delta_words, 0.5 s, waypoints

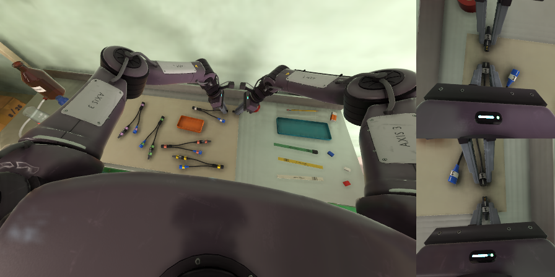R 163 612 478, -45 89 6, 13 0 99, 15. L 90 611 486, 45 89 -6, -12 0 -99, 16. Base. Camera 628, 0 89 45, 100 0 0

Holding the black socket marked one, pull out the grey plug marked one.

R right 2 near 1 close 15 L near 1 close 16 B500500500
